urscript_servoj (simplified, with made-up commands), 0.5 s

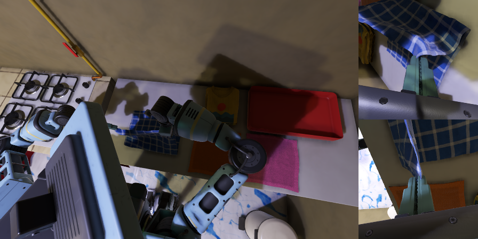R joints 130 41 -97 113 106 -90 -19, 433 -167 169, -14 0 -99, 99 0 -14, 2. L joints 90 59 -62 125 99 -59 -117, 427 125 155, 6 -71 -71, -7 70 -71, 2. Torso joints 382. Base. Camera 242 -317 898, 33 16 -93, 16 -98 -11
right: servoj([2.2756, 0.7134, -1.6867, 1.9671, 1.8495, -1.5780, -0.3340])
right: rq_move(251)
left: servoj([1.5792, 1.0335, -1.0907, 2.1860, 1.7346, -1.0324, -2.0338])
left: rq_move(251)
set_torso([0.382])
set_base([0.000, 0.000, 0.0000])

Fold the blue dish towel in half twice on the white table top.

right: servoj([2.1864, 0.6267, -1.7057, 1.7270, 1.8510, -1.6017, -0.4877])
right: rq_move(248)
left: servoj([1.5388, 0.9568, -1.1105, 2.0217, 1.7171, -1.0309, -2.1610])
left: rq_move(248)
